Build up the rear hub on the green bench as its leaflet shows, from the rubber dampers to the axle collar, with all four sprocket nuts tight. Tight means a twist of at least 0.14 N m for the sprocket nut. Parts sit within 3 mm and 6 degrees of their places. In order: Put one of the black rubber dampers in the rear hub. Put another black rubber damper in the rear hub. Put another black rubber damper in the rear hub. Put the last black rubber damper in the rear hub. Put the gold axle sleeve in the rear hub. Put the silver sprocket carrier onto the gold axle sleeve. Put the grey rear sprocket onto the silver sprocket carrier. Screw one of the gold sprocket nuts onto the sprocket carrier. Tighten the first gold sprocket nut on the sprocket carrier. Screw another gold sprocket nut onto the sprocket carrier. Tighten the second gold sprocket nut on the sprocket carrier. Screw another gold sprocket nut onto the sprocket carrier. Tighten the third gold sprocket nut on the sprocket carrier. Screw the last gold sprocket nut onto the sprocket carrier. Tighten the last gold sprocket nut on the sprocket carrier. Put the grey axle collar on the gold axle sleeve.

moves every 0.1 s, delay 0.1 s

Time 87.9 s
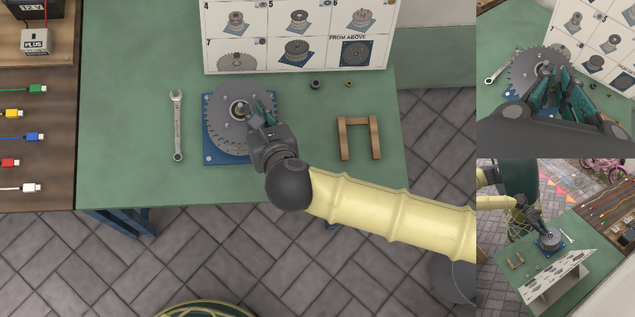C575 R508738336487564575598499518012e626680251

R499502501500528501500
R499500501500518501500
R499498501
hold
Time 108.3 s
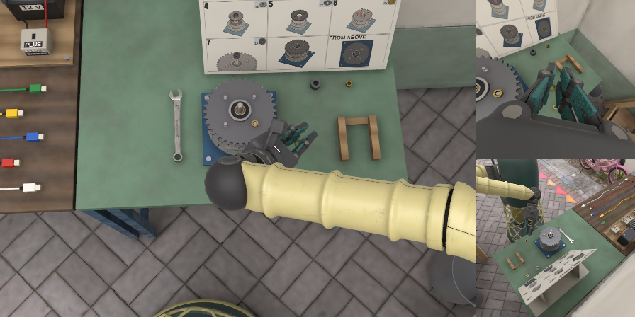C575 R526735325555564553570499429012e598649258

R449484528501486500500
R450484528501486501500
R451485526501486501500
R457490523501488500500
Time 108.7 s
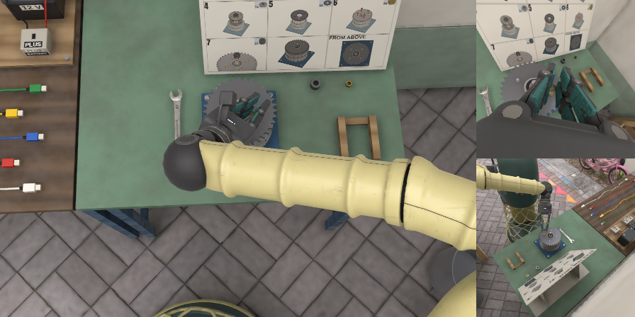C575 R504727337544564563583499444012e585647266

R467498518500490500500
R479512512500493501500
R491524506
R498525502
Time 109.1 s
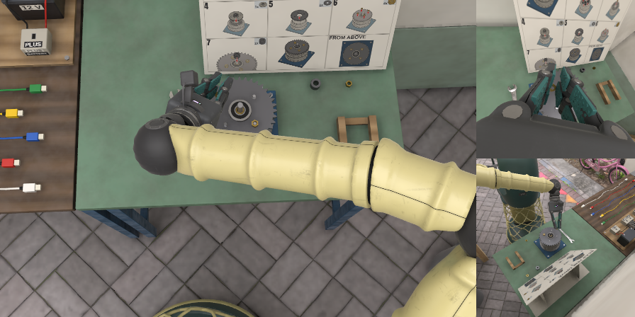C575 R489727345534565568590499456012e577648272

R499519500
R499510500
R500503500
hold
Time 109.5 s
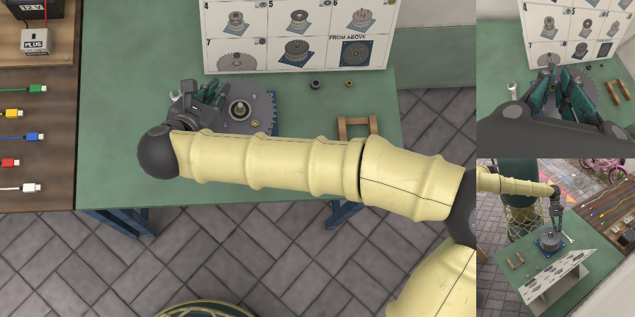C575 R488735346533564569590500457012e576652275

hold
hold
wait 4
R504500504
R508500508
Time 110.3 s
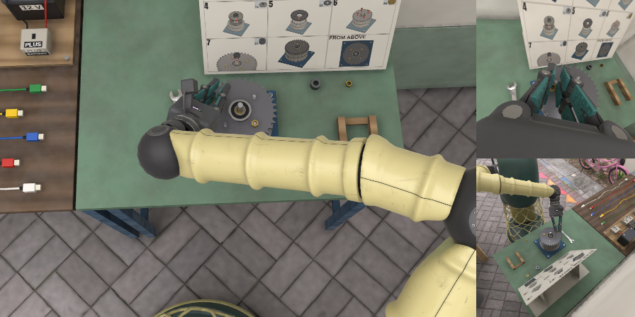C575 R488735346533564569590500457012e576652275

R509501509
R508502508
R505505505
R502507501
